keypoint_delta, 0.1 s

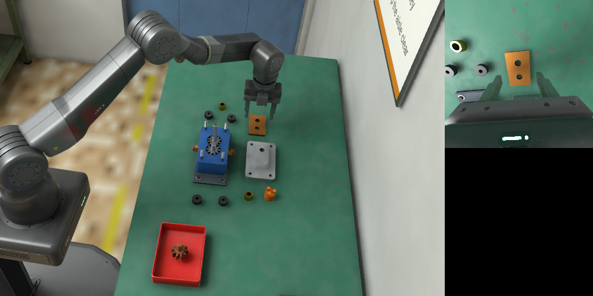R 186 1119 1136, 0 100 -1, 100 0 -8, 68. Base. Camera 1175, 5 75 66, 100 -6 0

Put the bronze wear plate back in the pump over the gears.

R501502501500500500500499500 B500500500
